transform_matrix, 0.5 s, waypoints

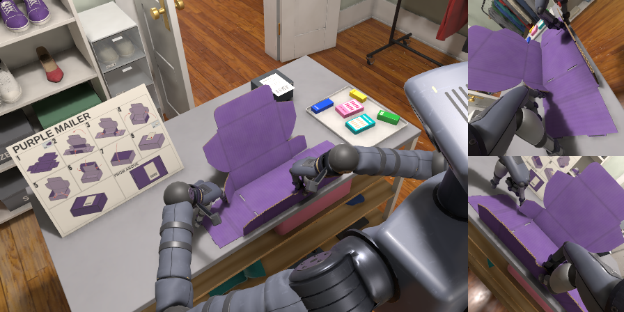R 453 -20 50, 0 0 -100, 96 29 0, 0, tips 15 37 124, 21 51 126, 4 48 122, -13 47 122, -28 49 110. L 554 231 26, 15 7 -99, -39 92 0, 64, tips 15 12 123, 21 -105 124, 5 -29 79, -8 -24 77, -18 -28 73. Base. Camera -120 448 988, 62 -29 -73, -50 -86 -8
right matrix: -0.291 0.957 0.004 0.453 0.957 0.291 -0.003 -0.020 -0.004 0.003 -1.000 0.050; gripper: 0.000; thumb: 0.015 0.037 0.124; index: 0.021 0.051 0.126; middle: 0.004 0.048 0.122; ring: -0.013 0.047 0.122; little: -0.028 0.049 0.110
left matrix: -0.908 -0.389 0.155 0.554 -0.383 0.921 0.069 0.231 -0.169 0.003 -0.986 0.026; gripper: 0.064; thumb: 0.015 0.012 0.123; index: 0.021 -0.105 0.124; middle: 0.005 -0.029 0.079; ring: -0.008 -0.024 0.077; little: -0.018 -0.028 0.073
base: 0.000 0.000 0.000

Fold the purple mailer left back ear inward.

right matrix: -0.295 0.955 0.004 0.453 0.955 0.295 -0.004 -0.020 -0.005 0.003 -1.000 0.048; thumb: 0.018 0.066 0.110; index: 0.019 0.026 0.113; middle: 0.005 0.044 0.120
left matrix: -0.832 -0.386 0.399 0.528 -0.346 0.923 0.170 0.187 -0.434 0.004 -0.901 0.037; gripper: 0.069; thumb: 0.015 0.011 0.124; index: 0.021 -0.111 0.122; middle: 0.005 -0.033 0.071; ring: -0.009 -0.027 0.070; little: -0.017 -0.030 0.065
